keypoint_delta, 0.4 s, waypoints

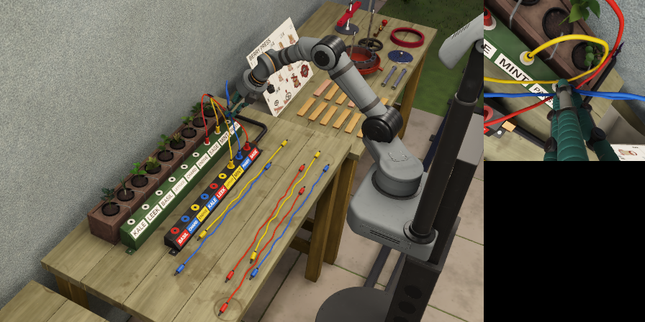R 0 1287 1768, -44 87 23, -76 -49 42, 16. Base. Camera 1417, 2 66 76, 100 -3 0

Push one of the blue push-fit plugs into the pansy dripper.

R501515501492495504508505496 B500500500
